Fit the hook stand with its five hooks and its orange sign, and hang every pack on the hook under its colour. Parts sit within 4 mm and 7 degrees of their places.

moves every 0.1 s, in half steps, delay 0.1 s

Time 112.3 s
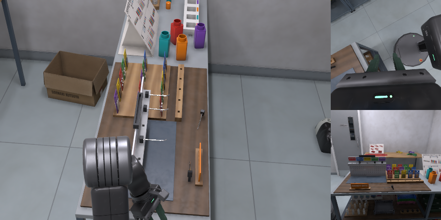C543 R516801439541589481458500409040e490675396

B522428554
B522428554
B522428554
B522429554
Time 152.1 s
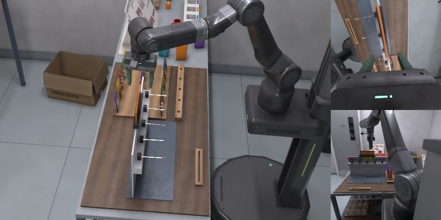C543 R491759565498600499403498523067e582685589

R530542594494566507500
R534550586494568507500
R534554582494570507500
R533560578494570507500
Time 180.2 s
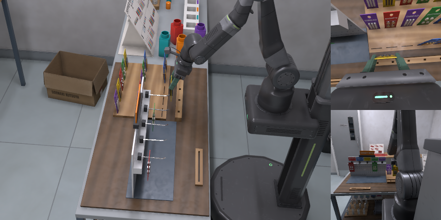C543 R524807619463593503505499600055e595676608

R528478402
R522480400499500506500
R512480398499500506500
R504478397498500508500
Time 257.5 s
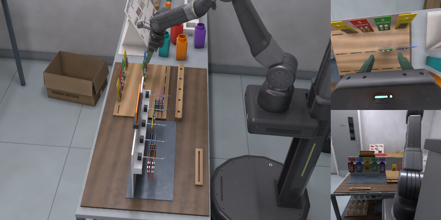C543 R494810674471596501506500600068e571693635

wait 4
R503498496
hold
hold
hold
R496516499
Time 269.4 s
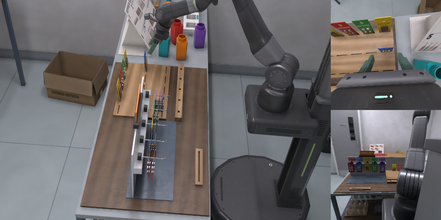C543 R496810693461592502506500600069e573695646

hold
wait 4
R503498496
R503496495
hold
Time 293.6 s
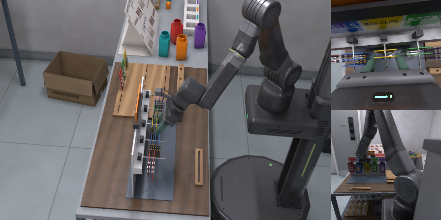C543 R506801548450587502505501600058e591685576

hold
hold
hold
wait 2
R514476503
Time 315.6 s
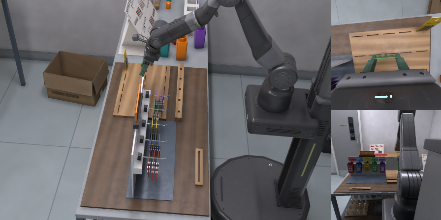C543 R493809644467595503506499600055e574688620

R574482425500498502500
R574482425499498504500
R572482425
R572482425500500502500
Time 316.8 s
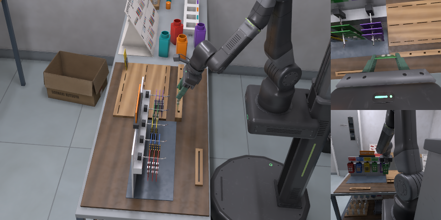C543 R529797593460592503505499600055e609672600

R495488462
R496494479
R498496487500500502500
hold
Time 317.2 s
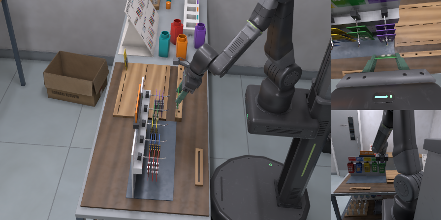C543 R528795587460592502505500600055e609672599

hold
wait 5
R500500502
R499500504
hold
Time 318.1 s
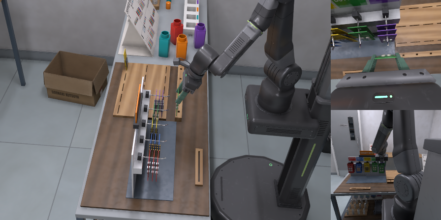C543 R527795587459591502505500600055e609672599

hold
hold
R497502475
R494508448
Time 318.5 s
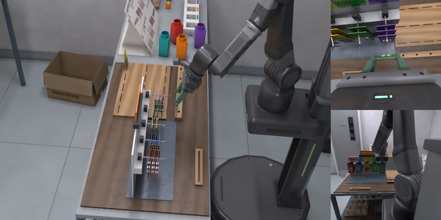C543 R527796585459591502505500600055e608672598

R489512424
R482514415
R469514439
R457510471
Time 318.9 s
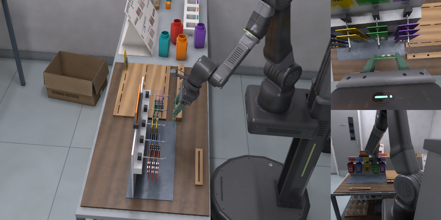C543 R523799569459591503505499600055e602676589

R456510493498500500500
R461508500
R469504504
R474502505
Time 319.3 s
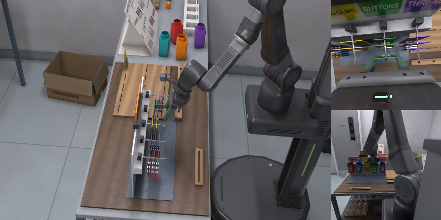C543 R514801568460592502505500600055e596679587

R485502503
R494502501
hold
hold
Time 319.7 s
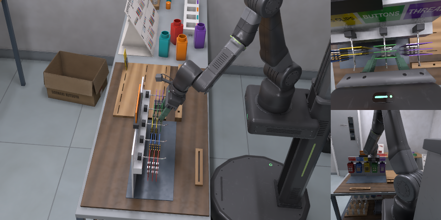C543 R511801569460592502505500600055e594680587

hold
hold
hold
hold
R502500502500500500514
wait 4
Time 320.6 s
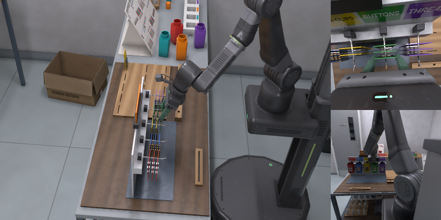C543 R511802569460592502505500600068e594680586

hold
hold
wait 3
R512476500
R522452504
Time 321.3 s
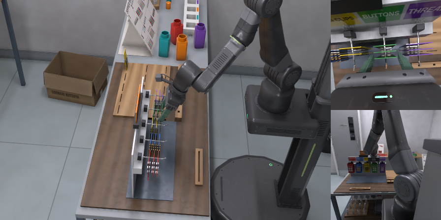C543 R511801569460592502505500600069e595679587

R520438522
R511440545
R493456574
R476474597
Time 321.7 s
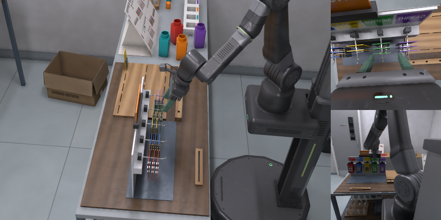C543 R514789575460591502505500600069e604674595

R468486606
R468492606
R468498606
R468502606
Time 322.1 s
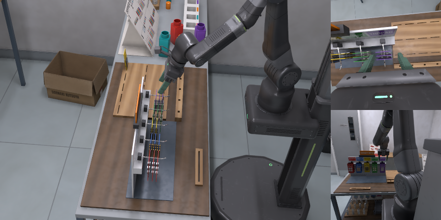C543 R508786598460592501504501600069e601674603

R468506606
R469512604500502498500
R469520604
R469524602
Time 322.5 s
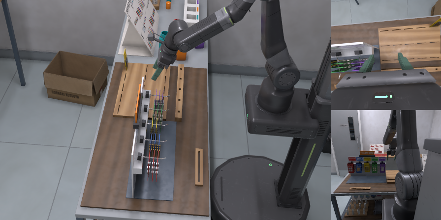C543 R501789621461592501505501600069e593677610

R467526602
R466528599
R466528599
R464526599
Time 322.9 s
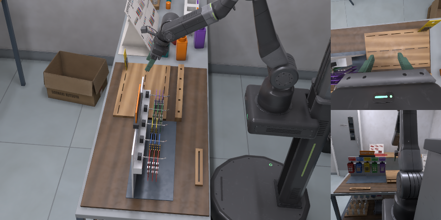C543 R493795643461592501505501600069e582683620

R464526599
R464528597
R462528596
R460526596
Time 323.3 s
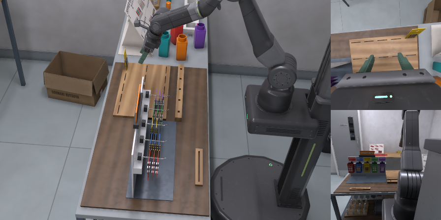C543 R485801664461592501505501600069e572692631

R460526596
R461526594502502500500
R465522581
R473518564
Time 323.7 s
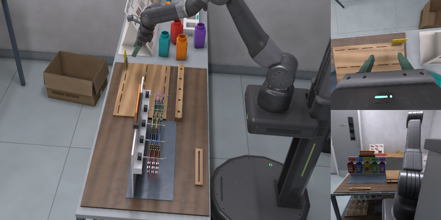C543 R476807686461592502506500600069e563703643

R483510544
R489506526
R495502513
R499500506
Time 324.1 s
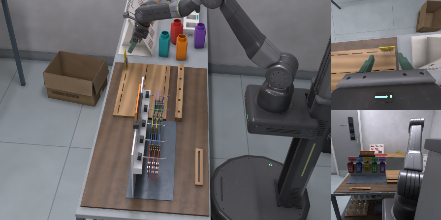C543 R472810694461592502506500600069e560708647

hold
R500498498
hold
hold
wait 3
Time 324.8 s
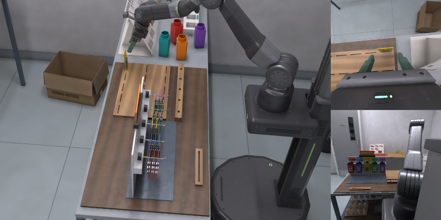C543 R472810695461592502506500600069e560708647

R501496496
hold
R503496496
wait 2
R494518499
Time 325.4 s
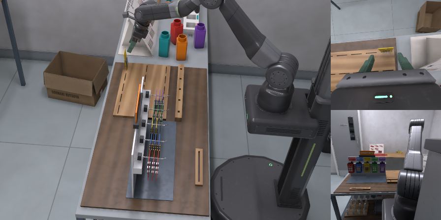C543 R472810695461592502506500600069e560708647

R486536499
R482548500500500498500
R482546500
R484540499
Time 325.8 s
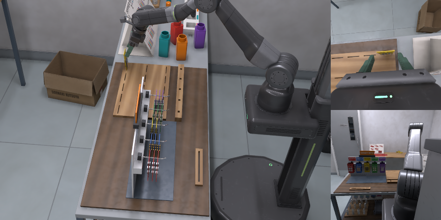C543 R467819695462592502506500600069e555715648

R488530498
R494516499
hold
hold
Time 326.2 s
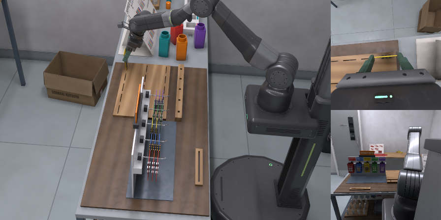C543 R466824695462592503506500600069e552719649

R502496498500500500483
hold
hold
hold
hold
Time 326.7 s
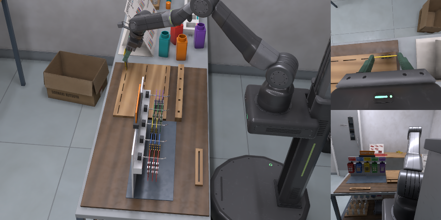C543 R466824695462592502506500600060e552719649

R502498498500500500494
hold
hold
R498476498
R500454492
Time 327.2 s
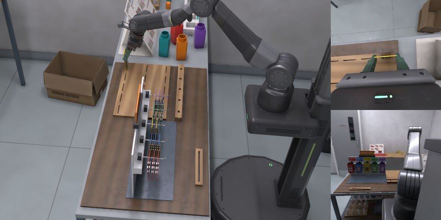C543 R465822695462592502506500600054e553718649

R519448467500500502500
R541458439
R555466419502500502500
R560472414502500502500
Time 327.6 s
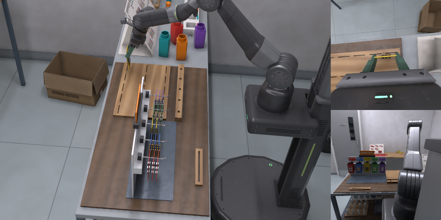C543 R472813684461592503506500600054e560705641

R560476414499498504500
R560478414
R560478414500500502500
R560476414
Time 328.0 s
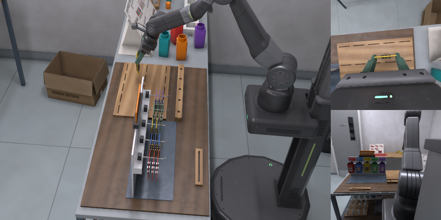C543 R485808665458591502506500600054e570692631

R562476415500500502500
R562476415
R560476414499498504500
R560478416
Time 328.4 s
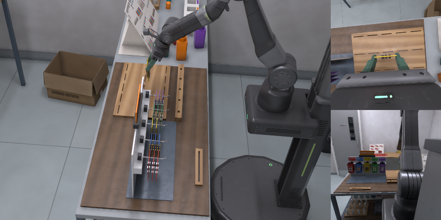C543 R498803647456590502505500600054e582683621

R562478417500500502500
R560478414500500502500
R560476414499500504500
R560478416
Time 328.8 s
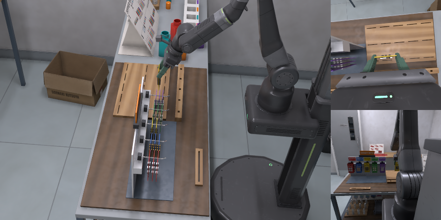C543 R511799628454589503505500600054e596676612

R560478414500500502500
R558478414500498502500
R557480411499498504500
R553484411499500504500
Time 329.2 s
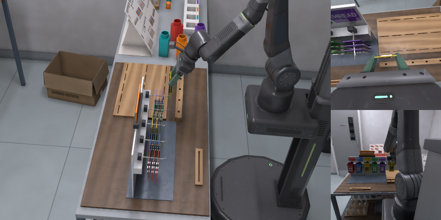C543 R523794609452588503505499600054e609671606

R535492405
R517500397
R503508394498500502500
R497510395
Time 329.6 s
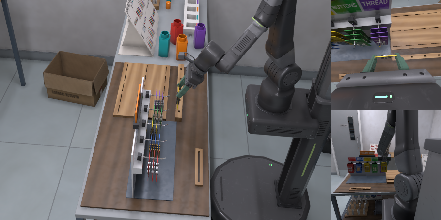C543 R528793587451587503505499600054e612671600

R493508405
R492506417
R494504440
R498504461500500502500
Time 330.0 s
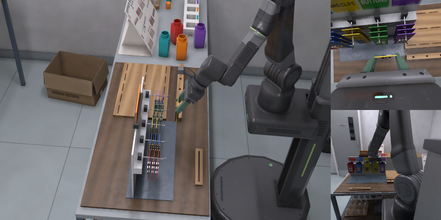C543 R527795569451587503505500600054e608674592

R500502478
R500500488
R499498496
hold
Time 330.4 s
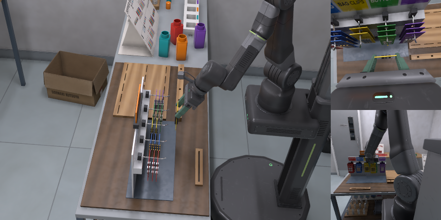C543 R527795566450587503505500600054e607674590

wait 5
R501500504
hold
hold
hold
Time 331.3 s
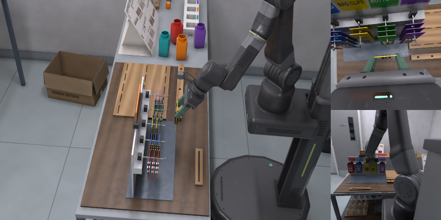C543 R527795566450587503505500600054e607674590

R497504477
R492508449
R489512424500498498500
R484512415
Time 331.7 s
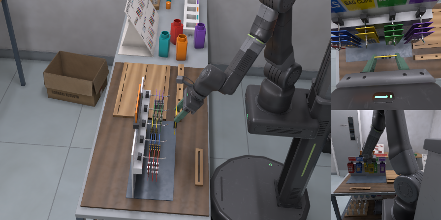C543 R525797556451587503505500600054e604677584

R471512439
R459512471
R454510495
R459508502
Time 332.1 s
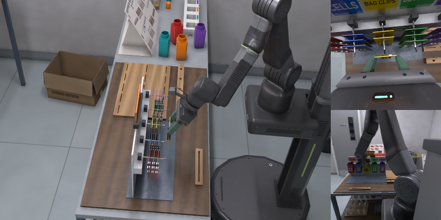C543 R517800547451587502504500600054e598681578

R469504502
R477500502
R485500501
R493502503
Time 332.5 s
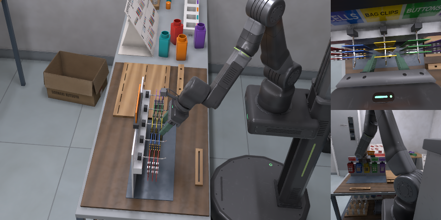C543 R511801547451587502504500600054e594683577

hold
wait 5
R502500502500500500514
hold
hold
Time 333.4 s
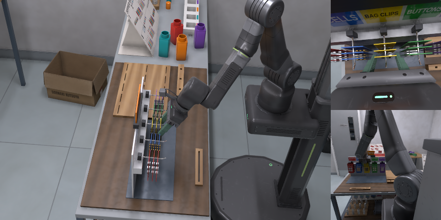C543 R511801547451587502504500600054e593684576

hold
hold
hold
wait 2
R514478501
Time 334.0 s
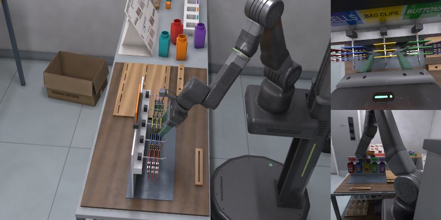C543 R510801547451587502504500600068e593684576

R526454501
R545432501
R561424500
R574424499
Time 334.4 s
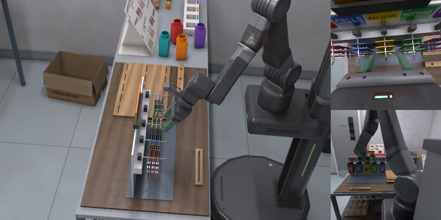C543 R517791547451587502504500600068e605677583

R580430498
R574442499
R559452500500502500500
R539468500
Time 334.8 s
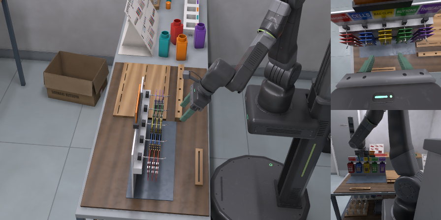C543 R533777546450587502504500600068e620671592

R524480501500500500500
R514490501
R508494502
hold
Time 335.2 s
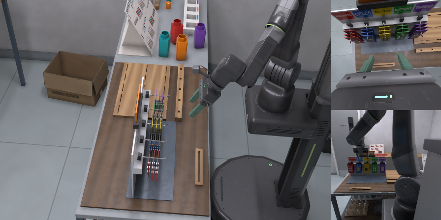C543 R538773546450587502505500600068e623670595

R500498502
hold
hold
hold
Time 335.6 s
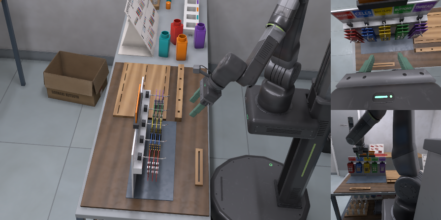C543 R538773546450587503505500600068e623670595

hold
hold
hold
hold
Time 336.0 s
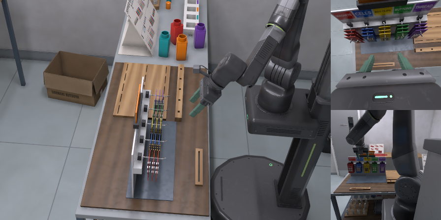C543 R538773546450587503505500600068e623670595

done
